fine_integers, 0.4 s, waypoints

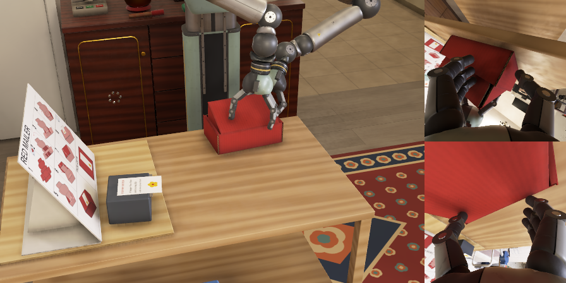R 584 -6 100, 14 -19 -97, 39 91 -12, 105, tips 0 -62 145, 23 61 147, 0 60 147, -23 60 147. L 446 67 54, 65 -52 -56, 31 85 -42, 75, tips 0 47 145, 23 -45 146, 0 -46 147, -23 -44 146. Base. Camera 2075 -401 934, -85 15 -51, 19 98 -2
58379,-620,10010,5805,28963,-2425,10477,0,-6239,14525,2303,6079,14671,0,6008,14675,-2303,6022,14670,44613,6734,5392,1519,22432,-6785,7467,0,4666,14489,2303,-4509,14646,0,-4571,14676,-2303,-4383,14635,0,0,0

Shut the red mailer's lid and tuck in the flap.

58402,-690,9790,5971,28986,-2105,10461,0,-6196,14546,2303,6033,14680,0,6043,14669,-2303,6040,14661,42664,6728,5510,1479,22459,-6775,7496,0,4694,14487,2303,-4509,14638,0,-4547,14670,-2303,-4068,14650,6,8,-1
